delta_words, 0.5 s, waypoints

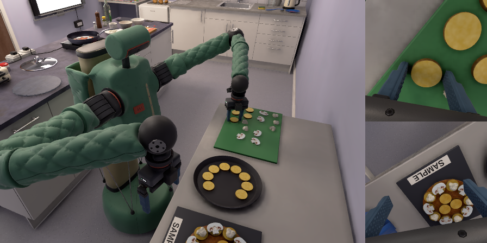R -54 552 431, 0 100 0, 61 0 79, 110. L 285 752 1083, 0 100 0, 99 0 11, 55. Camera 775, 0 58 81, 100 -1 0

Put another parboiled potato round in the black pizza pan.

R right 0 L right 1 near 1 tipaway 0 close 14
